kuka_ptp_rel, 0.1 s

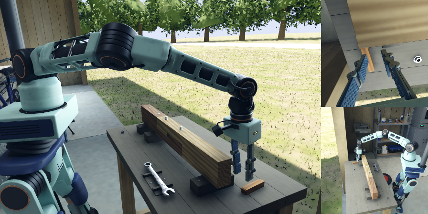R joints -139 -79 -125 60 -58 60 -18, 674 -176 65, 10 6 -99, -43 90 1, 36. Torso joints 441. Base. Camera 367 -830 492, 7 95 -29, 99 -9 -4

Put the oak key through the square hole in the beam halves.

PTP_REL {A1 -1.27, A2 -1.29, A3 -0.72, A4 -2.75, A5 -0.29, A6 1.32, A7 -0.36}
